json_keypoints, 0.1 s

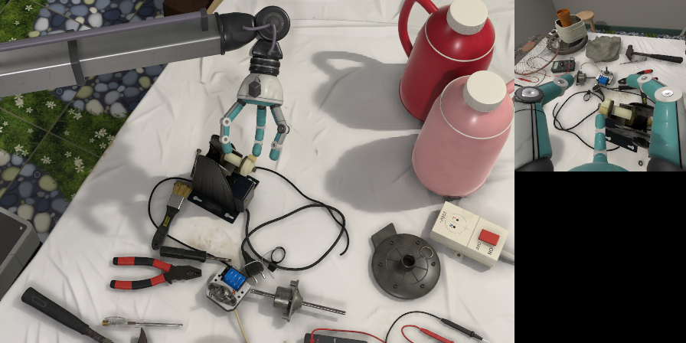R 455 -793 252, -82 -28 -50, 0 87 -50, 86, tips 0 -51 147, 44 26 147, -44 25 147. Camera -263 -1140 1742, 41 19 -89, 46 -89 2
{"arm": {"points": [553.8, -758.6, 311.9, 455.4, -838.8, 278.8, 455.4, -746.7, 225.9], "thumb": [0.0, -51.4, 146.8], "index": [44.2, 25.8, 146.6], "middle": [-44.0, 25.3, 146.7]}}

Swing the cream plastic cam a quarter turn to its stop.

{"arm": {"points": [550.2, -763.7, 302.7, 453.0, -840.3, 259.4, 459.8, -747.3, 209.2], "thumb": [0.0, -51.2, 146.8], "index": [44.5, 26.0, 146.6], "middle": [-44.0, 26.3, 146.7]}}
